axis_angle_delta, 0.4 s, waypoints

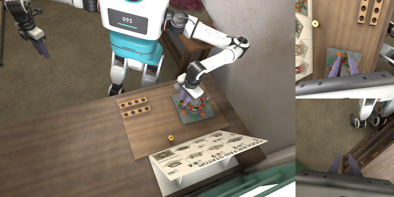R 359 -390 191, 0 0 -100, 28 96 0, 32. L 341 377 103, -1 1 -100, -60 -80 0, 25. Base. Camera 864 279 900, -51 -9 -85, -29 95 8

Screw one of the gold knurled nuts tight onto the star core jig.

right position: 0.0 0.0 0.0
left position: 0.2 -0.1 0.0; rotation: -0.02 0.00 -1.00 52.3; gripper: 0.0
base: 0.0 0.0 0.0
